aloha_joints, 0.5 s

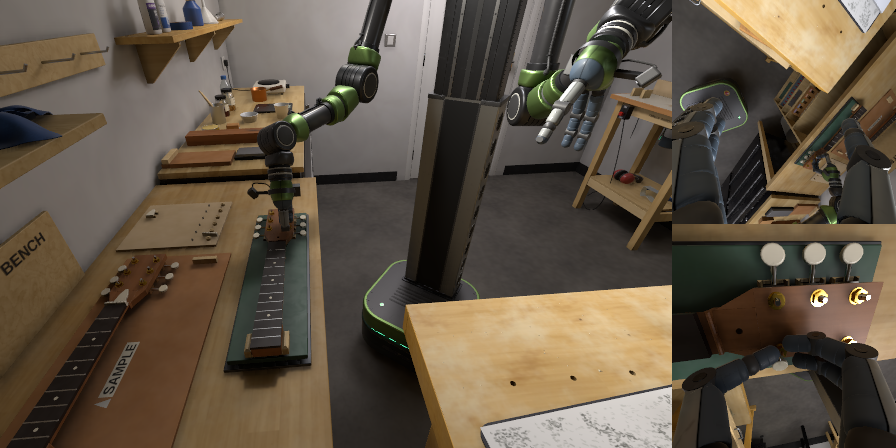R joints 3 21 64 25 -63 127, 614 -218 53, -11 -10 -99, -72 -68 15, 7, tips 0 -13 129, 12 7 128, -12 15 131. L joints 32 -4 141 40 -92 148, 440 323 348, 27 -9 -96, 91 -31 29, 126, tips 0 75 145, 12 -74 147, -12 -74 147. Torso joints 831. Base. Camera 1137 335 557, -67 -49 -56, -58 81 -2
[0.558, -0.063, 2.460, 0.706, -1.612, 2.591, 1.00, 0.000, 0.075, 0.145, 0.012, -0.074, 0.147, -0.012, -0.074, 0.147, 0.046, 0.363, 1.109, 0.433, -1.106, 2.217, 0.06, 0.000, -0.013, 0.129, 0.012, 0.007, 0.128, -0.012, 0.015, 0.131, 0.831, 0.000, 0.000, 0.000]

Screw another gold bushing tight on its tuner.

[0.559, -0.064, 2.461, 0.707, -1.613, 2.590, 1.00, 0.000, 0.075, 0.145, 0.012, -0.074, 0.147, -0.012, -0.074, 0.147, 0.044, 0.554, 0.805, 0.468, -1.668, 0.977, 0.08, 0.000, -0.015, 0.129, 0.012, 0.013, 0.130, -0.012, 0.015, 0.131, 0.831, 0.000, 0.000, 0.000]
